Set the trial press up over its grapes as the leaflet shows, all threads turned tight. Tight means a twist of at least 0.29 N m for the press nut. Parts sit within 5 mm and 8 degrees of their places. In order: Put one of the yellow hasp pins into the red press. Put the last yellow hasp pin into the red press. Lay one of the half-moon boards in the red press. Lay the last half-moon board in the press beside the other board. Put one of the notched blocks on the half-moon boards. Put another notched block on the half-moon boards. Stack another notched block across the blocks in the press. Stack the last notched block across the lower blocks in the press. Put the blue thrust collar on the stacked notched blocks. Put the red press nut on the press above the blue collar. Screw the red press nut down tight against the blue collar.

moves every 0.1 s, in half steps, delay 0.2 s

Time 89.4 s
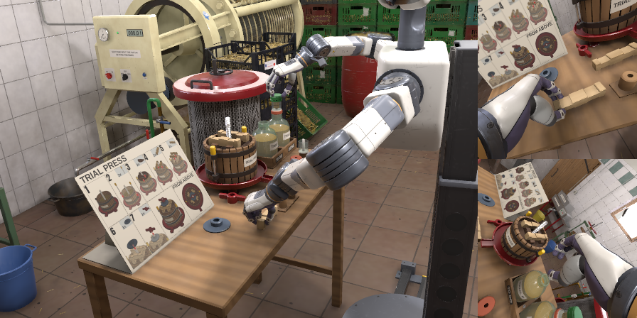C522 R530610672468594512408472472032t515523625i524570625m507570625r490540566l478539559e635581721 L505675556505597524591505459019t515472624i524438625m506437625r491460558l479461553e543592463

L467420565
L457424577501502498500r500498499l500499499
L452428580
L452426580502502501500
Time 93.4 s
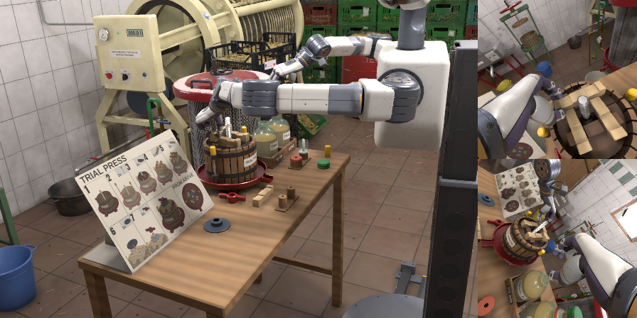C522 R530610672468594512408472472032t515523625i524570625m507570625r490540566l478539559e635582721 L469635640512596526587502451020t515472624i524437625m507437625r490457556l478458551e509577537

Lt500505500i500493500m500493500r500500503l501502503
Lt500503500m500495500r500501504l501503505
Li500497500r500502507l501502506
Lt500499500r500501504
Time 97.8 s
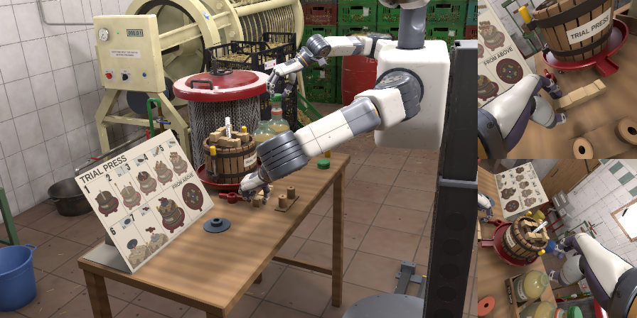C522 R530610672468594512408472472032t515523625i524570625m507570625r490540566l478539559e635581721 L504680597507597524588505452038t515480624i524427625m507426625r490460566l478461559e518601497

Lt500495500i500505500m500506500
Lt500496500i500505500m500506500
Lt500496500i500505500m500506500
Lt500496500i500505500m500506500
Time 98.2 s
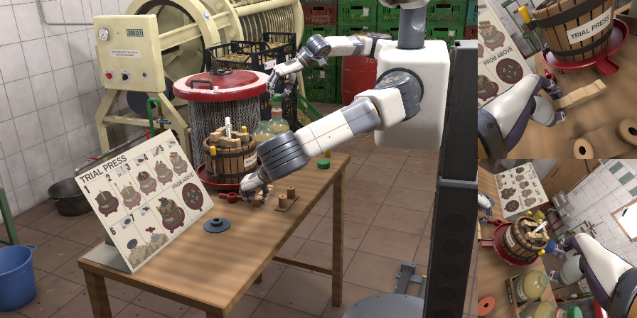C522 R530610672468594512408472472032t515523625i524570625m507570625r490540566l478539559e635581721 L503680596507597524588505452029t515475624i524432625m507431626r490460566l478461559e518601497

Lt500496500i500506500m500506500
Lt500498499i499502499m500502499
Lt501491497i499504498m499504497r500500499l501500499
Lt501483495i499506497m499506496r500500497l501500497
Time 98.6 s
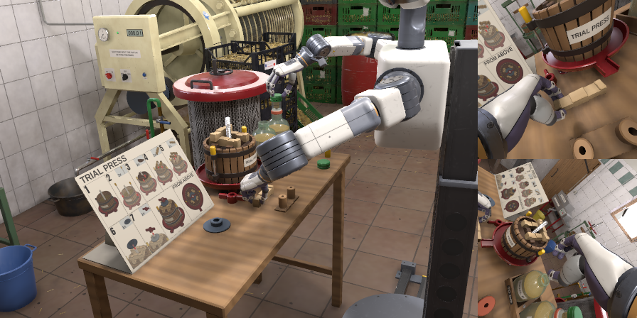C522 R530610672468594512408472472032t515523625i524570625m507570625r490540566l478539559e635581721 L503680596507597524588505452021t515473625i524437626m507437626r490460566l478461559e518601497

Lt502482495i499507498m499507497
Li499508498r500500497
Lr500500497l501500498
Lm500508497l501500498
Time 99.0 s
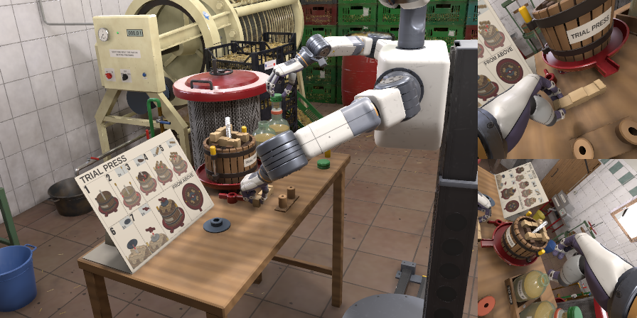C522 R530610672468594512408472472032t515523625i524570625m507570625r490540566l478539559e635581721 L503680596507597524588505453019t515471624i524437625m506437625r490460563l479461557e518601497

Lt501484495r500500497l500500498
Ll500500498
L500486500r500499497l500500498e496484501
L500460500
L497430503l500499498
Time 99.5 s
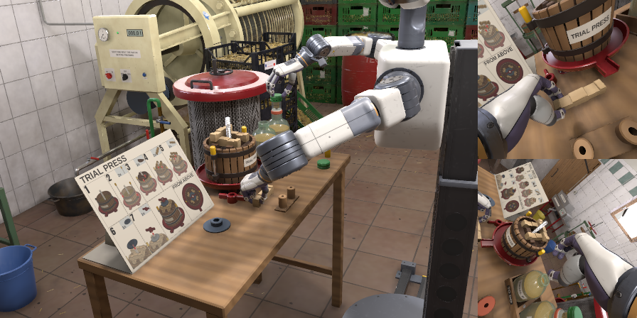C522 R530610672468594512408472472032t515523625i524570625m507570625r490540566l478539559e635581721 L503680596507597524588505453019t515471624i524437625m506437625r490460559l479460554e518601497

L495408505
L490396512r499499499e493436496
L484390520e491430504
L485394531501500498500l500499499e489436518
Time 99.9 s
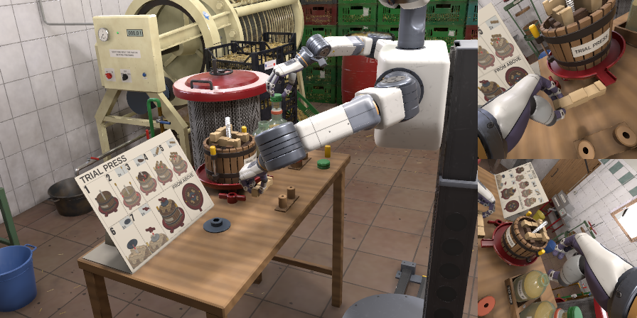C522 R530610672468594512408472472032t515523625i524570625m507570625r490540566l478539559e635581721 L503668597507597524588505453019t515471624i524437625m506437625r490459557l479460552e517594495

L484396541r500499499e489442524
L485402554e485446539
L481412565502502499500e483448551
L474422578
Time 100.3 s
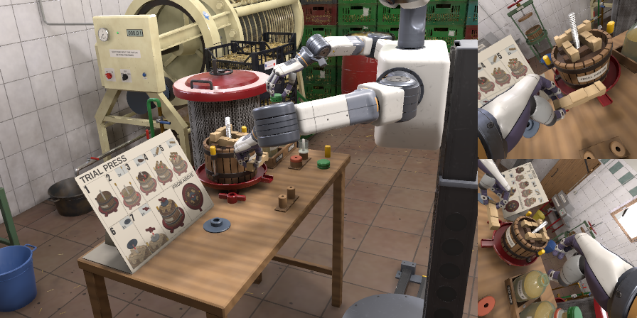C522 R530610672468594512408472472032t515523625i524570625m507570625r490540566l478539559e635581721 L500646603507597524588505453019t515471624i524437625m506437625r490458556l478459551e515581498

L463438585
L453460584
L444476582502500499500
L447498564
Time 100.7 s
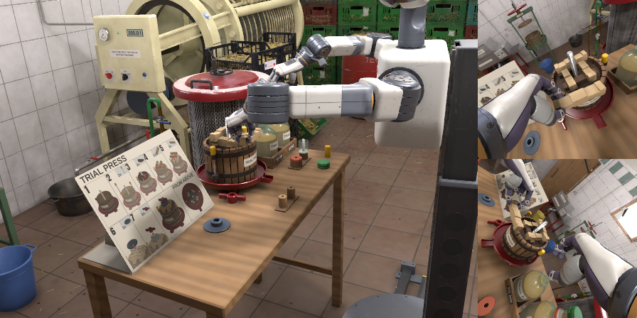C522 R530610672468594512408472472032t515523625i524570625m507570625r490540566l478539559e635581721 L496632615508596525588505452019t515471624i524437625m506437625r490458556l478459551e511572511

L457516542
L473522521e497510524
L487518509
hold
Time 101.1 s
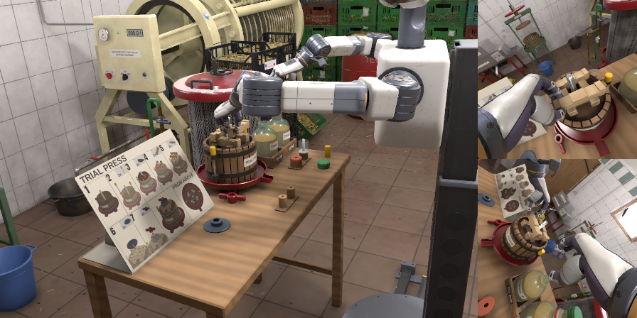C522 R530610673468594512408472472032t515523625i524570625m507570625r490540566l478539559e635581721 L485629631509596525588504452019t515471624i524437625m506437625r490458556l478459551e509573524

hold
L500502500
hold
hold
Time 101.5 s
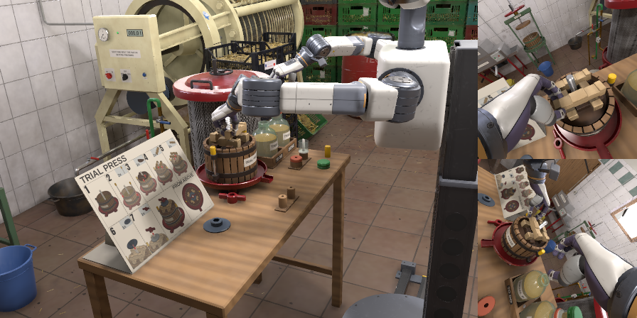C522 R530610672468594512408472472032t515523625i524570625m507570625r490540566l478539559e635581721 L483631632509596526588505452019t515471624i524437625m506437625r490458556l478459551e509573525

hold
L502502499501498498500
L502504499501498496500
L502508499
L500508500
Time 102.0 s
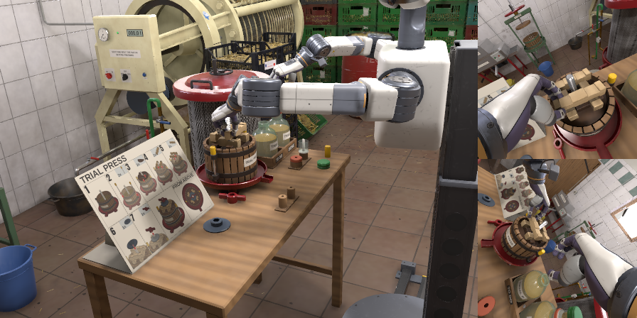C522 R530610672468594512408472472032t515523625i524570625m507570625r490540566l478539559e635581721 L483632632509596526588504452019t515471624i524437625m506437625r490458556l478459551e509574525

L500510500498500499500
L499510502498500501500
L501510502498500501500
L502508501498500501500t501488497i499507498m500505498
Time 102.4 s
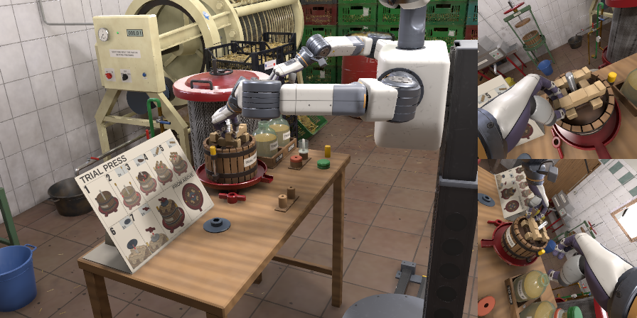C522 R530610672468594512408472472032t515523625i524570625m507570625r490540566l478539559e635581721 L483633632510596526588503453019t515471624i524437625m506437625r490458556l478459551e509575526

Lt500496499i500502499m500502499
L500502500t500501500i500499500m500499500
Lt500503500i500497500m500497500
Lt500504500i500495500m500495500
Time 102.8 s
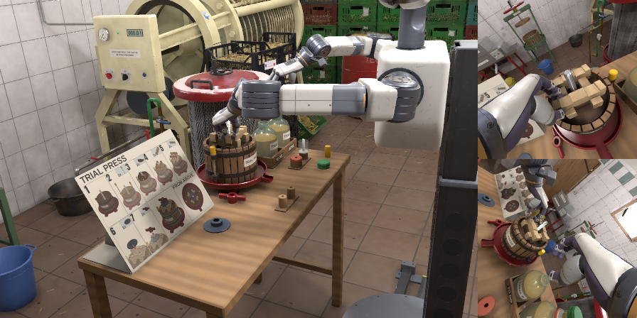C522 R530610672468594512408472472032t515523625i524570625m507570625r490540566l478539559e635581721 L483635632509597524588503453020t515472624i524437625m506437625r490458556l478459551e509575527

hold
Lt500501500i500496500m500496500r500501502l500501502
Lm500498500r500501504l500501503
Lr500503505l501503504
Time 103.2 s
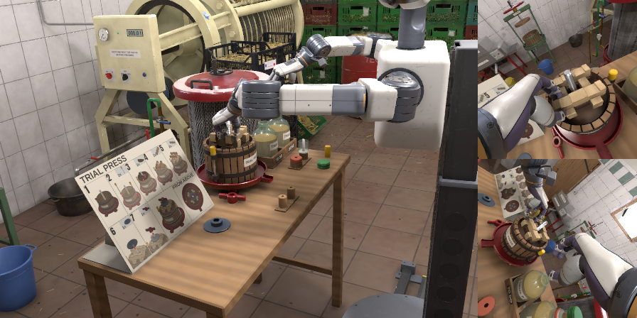C522 R530610672468594512408472472032t515523625i524570625m507570625r490540566l478539559e635581721 L483635632510597524588503453028t515476624i524432625m506432625r490458556l478459551e509575527

Lt500501500r500501506l501501505
hold
Lr500499503l500500503
Lr500500502
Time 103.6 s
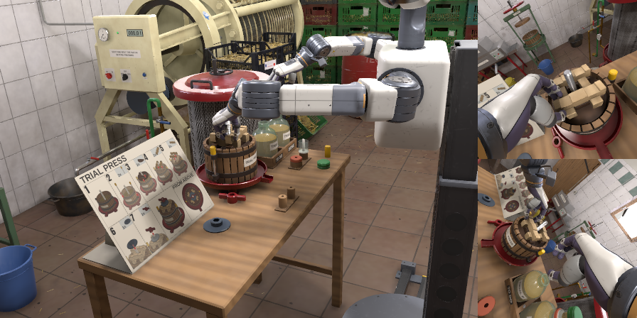C522 R530610672468594512408472472032t515523625i524570625m507570625r490540566l478539559e635581721 L483635632510597524588503453030t515476624i524430625m506430625r490460561l479461555e509575527

Lr500500502l500500502
L500488500
L501464498r500500501
L496454484t500510500i500490500m500490500
L488464463497502503500e505474466
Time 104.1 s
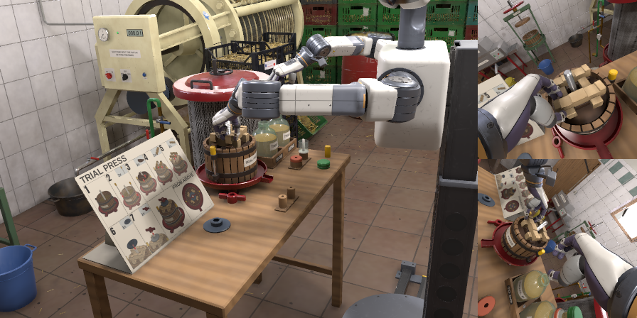C522 R530610672468594512408472472032t515523625i524570625m507570625r490540566l478539559e635581721 L483635632510597524588503453031t515476624i524430625m506430625r490460565l478461559e509575527

L481488436495506505500e508484442
L475508414494510507500e511498424
L473532399492512506500e516510415
L476548395491512508500e518520414
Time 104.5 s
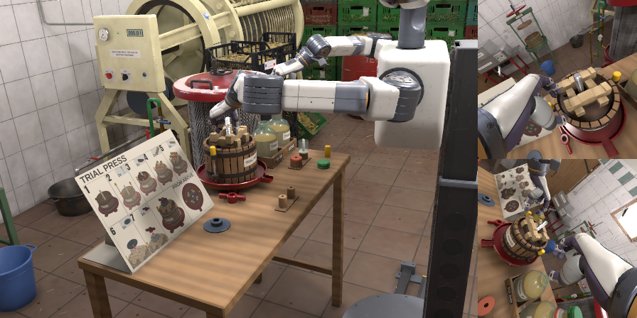C522 R530610673468594511408472472032t515523625i524570625m507570625r490540566l478539559e635581721 L481628626508597523587504451049t514485624i524421625m507421625r490460566l478461559e510571520

L483562399491512510500e521524421
L489568407491512510500
L492576410491514510500
L492578412490514512500
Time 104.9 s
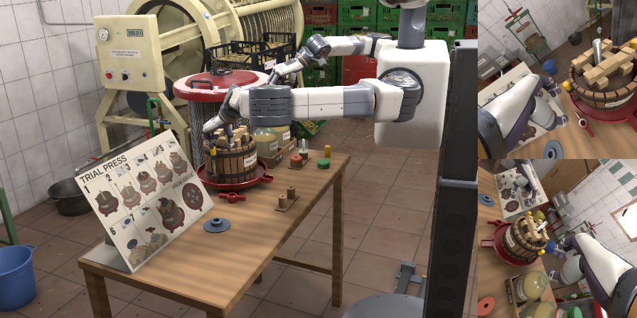C522 R530610672468594512408472472032t515523625i524570625m507570625r490540566l478539559e636581721 L476636605504598517583506444051t514486624i524420625m507420625r490460566l478461559e513574503

L490576410492514512500
L489576407493512510500e528526444
L484572408493510509500e528518452
L483572414496508507500
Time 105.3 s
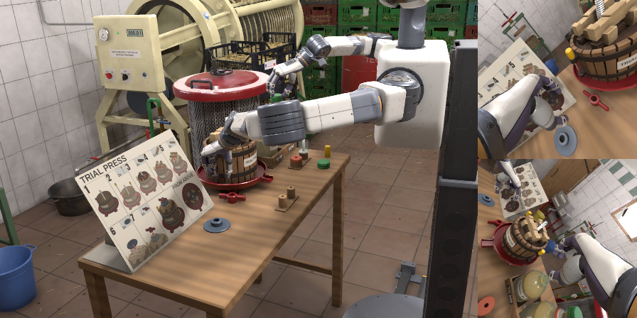C522 R530610672468594511408472472032t515523625i524570625m507570625r490540566l478539559e636581721 L474652587497599511576509436051t514486624i524420625m507420625r490460566l478461559e519581490

L482570431496506505500
L488566455
L493550479
L498530493
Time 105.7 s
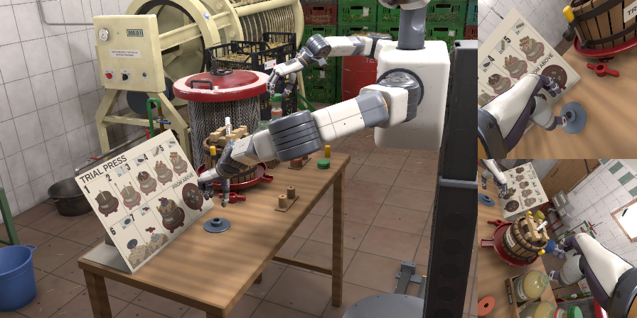C522 R530610672468594512408472472032t515523625i524570625m507570625r490540566l478539559e635581721 L471666569493599508572510431051t514486624i524420625m507420625r490460566l478461559e524585481

hold
L499500502
L500500500
hold
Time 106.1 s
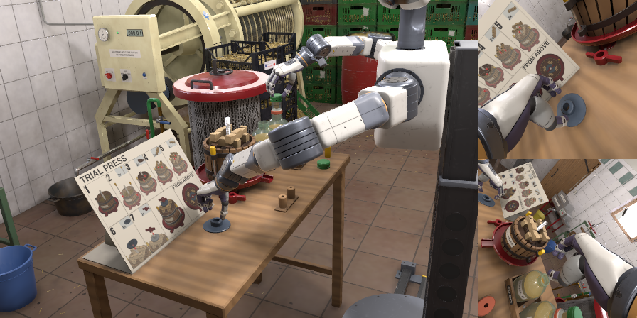C522 R530610672468594512408472472032t515523625i524570625m507570625r490540566l478539559e635581721 L470673567493599507571510431051t514486624i524420625m507420625r490460566l478461559e524588482

hold
L502518501
L502534501
L502540501
L499532502
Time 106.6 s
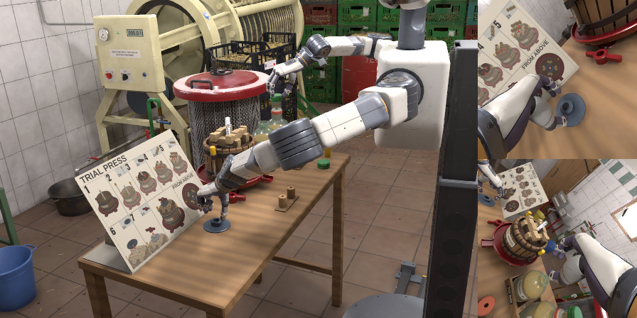C522 R530610672468594512408472472032t515523625i524570625m507570625r490540566l478539559e635581721 L470674567492599507571510431051t514486624i524420625m507420625r490460566l478461559e524589482

L499520502
hold
hold
Lt501494500i499505500m500505500
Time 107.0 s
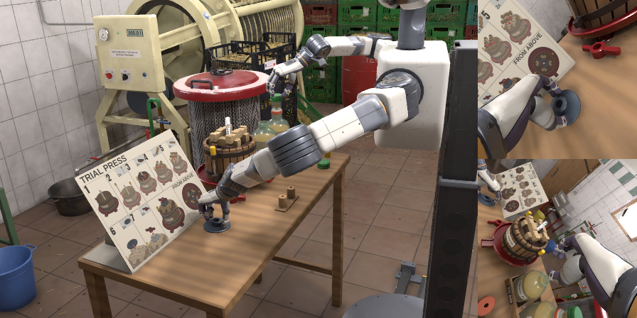C522 R530610672468594512408472472032t515523625i524570625m507570625r490540566l478539559e635581721 L470681567493599507571510431051t514487624i524420625m507420625r490460566l478461559e524593483

hold
Li500505500m500505500
Lt500496500i500505500m500505500
Lt500496500i500505500m500505500
Li500505500m500505500
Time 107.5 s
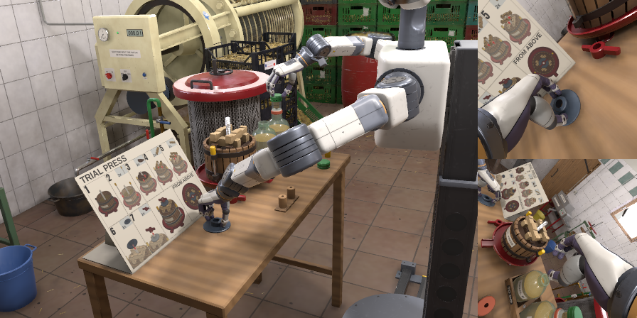C522 R530610672468594512408472472032t515523625i524570625m507570625r490540566l478539559e635581721 L470681567493599507571510431043t515483624i523424625m506425625r490460566l478461559e524593483

Lt500496500i500505500m500505500
Lt500496500i500501500m500501500
Li500499500m500499500
Li500503499m500503499
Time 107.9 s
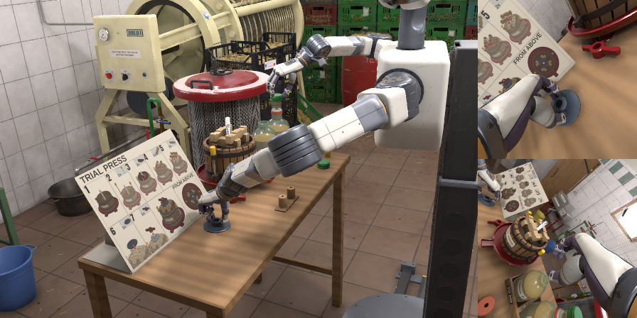C522 R530610672468594512408472472032t515523625i524570625m507570625r490540566l478539559e635581721 L470681567493599507571510431034t515479624i524430625m506430625r490460566l478461559e524593483

Lt501490498i499508498m500508497r500500498l501500498
Lt501483496i499512497m499512496r500500497
Lt501481495l501500497
Li499511498r500500497
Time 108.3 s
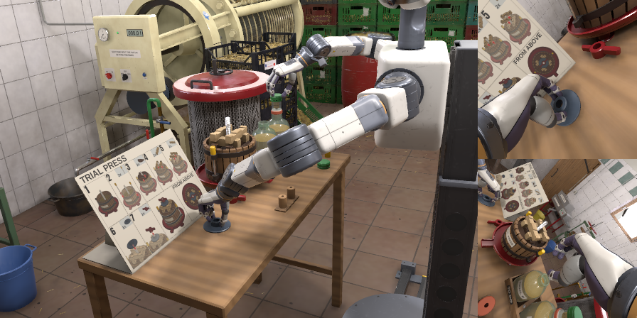C522 R530610672468594512408472472032t515523625i524570625m507570625r490540566l478539559e635581721 L470681567493599507571510431031t515477624i524431625m507431625r490460565l479461558e524593483

Lt502481495r500500497l501500498
Ll501500498
Li498511497r500500497l500500498
hold
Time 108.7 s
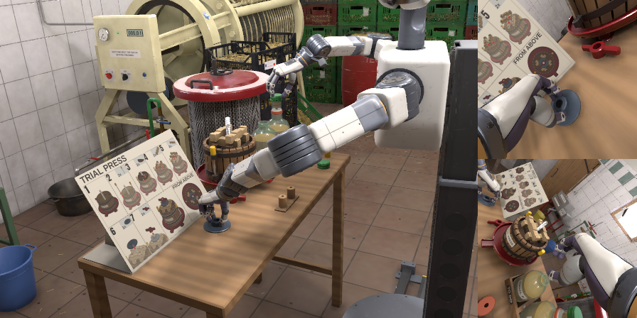C522 R530610672468594512408472472032t515523625i524570625m507570625r490540566l478539559e635581721 L470681567493599507571510431029t515476624i524432626m506433625r490460561l479461555e524593483

L500486500r500499497l500500498
L500462500
L501432511e500458494
L504414530r499499498l500499499e493452504
L508410552
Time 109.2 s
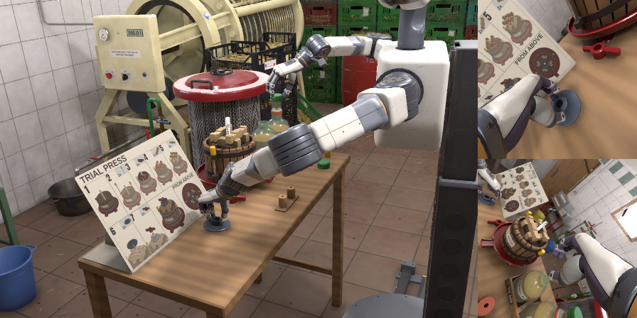C522 R530610672468594512408472472032t515523625i524570625m507570625r490540566l478539559e635581721 L470679567493600507571510431029t515476624i524432625m506433625r490459558l479461553e524592482

L511416570
L511420580m501508498r500498499l500499499
L511420584
L513418585e473462553
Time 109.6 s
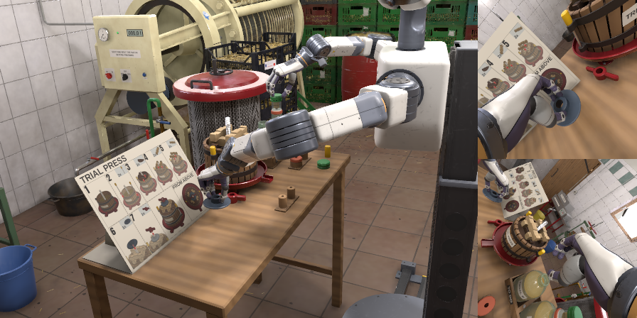C522 R530610672468594512408472472032t515523625i524570625m507570625r490540566l478539559e635582721 L472662576493599507571510431029t515476624i524432625m505433625r490459556l478460552e522584485

L514416581e475460553
L511412578e478456554
L511414572e482456555
L511414572e486454558
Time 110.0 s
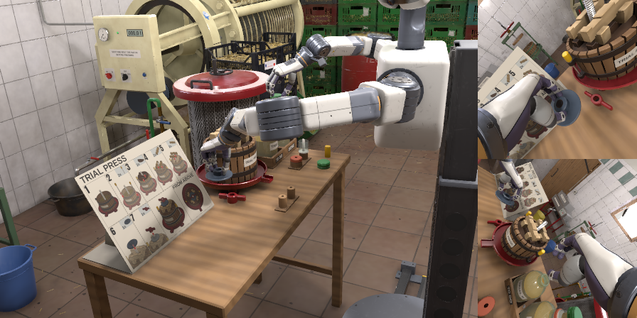C522 R530610672468594512408472472032t515523625i524570625m507570625r490540566l478539559e635581721 L474646593493599507571510431029t515476624i524432625m507433625r490457556l478459551e516577495

L512412576
L512416580
L513422585
L514434589
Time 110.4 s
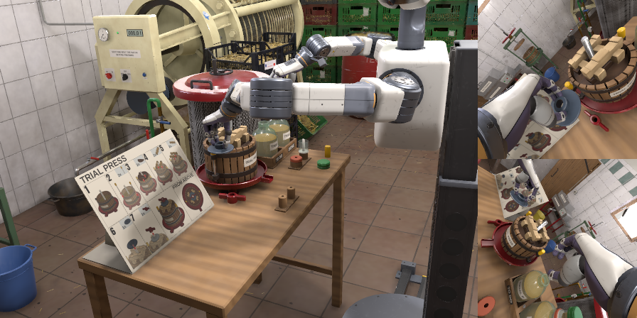C522 R530610672468594512408472472032t515523625i524570625m507570625r490540566l478539559e635581721 L476629608493599507571510431029t515476624i524432625m507433625r490457556l478459551e513568507

L514444596e495468590
L515458600e498474595
L518472605e502482602
L516492590e504496588
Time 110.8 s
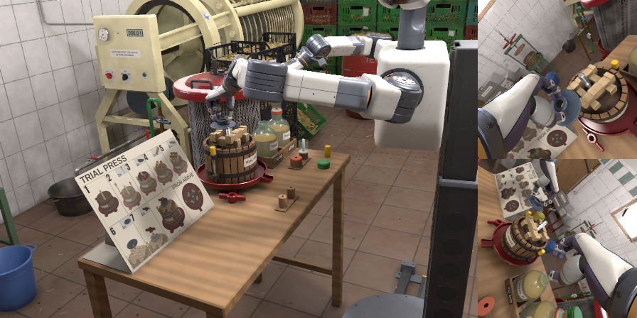C522 R530610672468594512408472472032t515523625i524570625m507570625r490540566l478539559e635581721 L479615626493600507571510431029t515476624i524432625m507433625r490457556l478459551e511561523

L512508568
L506514539
L502512515
L500504500
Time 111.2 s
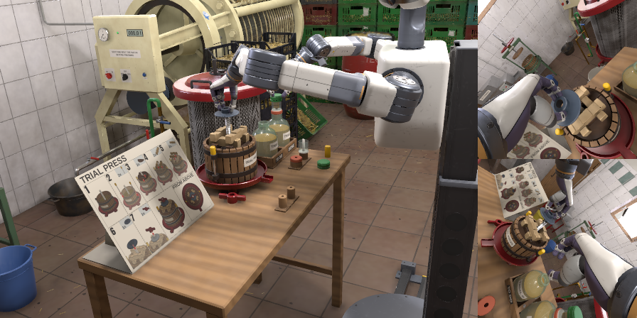C522 R530610673468594511408472472032t515523625i524570625m507570625r490540566l478539559e635581721 L482613644493600507571510431029t515476624i524432625m507433625r490457556l478459551e512560540

hold
hold
L500498500
hold
